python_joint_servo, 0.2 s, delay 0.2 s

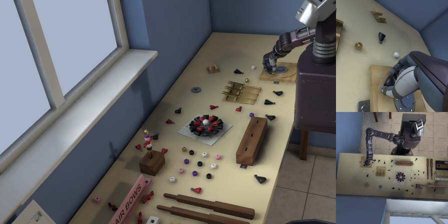R joints 80 108 -105 111 47 -42 63, 321 -530 37, 0 0 -100, 80 -61 0, 19, tips 13 19 105, 12 63 105, 5 37 62, -8 34 55, -18 33 50. Torso joints 629. Base. Camera -41 1184 1021, 39 -73 -55, -91 -39 -13
arm.servo_j([1.393, 1.892, -1.834, 1.936, 0.827, -0.732, 1.100])
arm.gripper.move(0.019)
arm.move_thumb(0.013, 0.019, 0.105)
arm.move_index(0.012, 0.063, 0.105)
arm.move_middle(0.005, 0.037, 0.062)
arm.move_ring(-0.008, 0.034, 0.055)
arm.move_little(-0.018, 0.033, 0.050)
torso.move(0.629)
base.move(0.000, 0.000, 0.000)

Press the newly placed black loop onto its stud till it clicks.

arm.servo_j([1.366, 1.925, -1.742, 1.935, 0.981, -0.781, 0.963])
arm.gripper.move(0.018)
arm.move_index(0.013, 0.061, 0.106)
arm.move_little(-0.017, 0.033, 0.050)
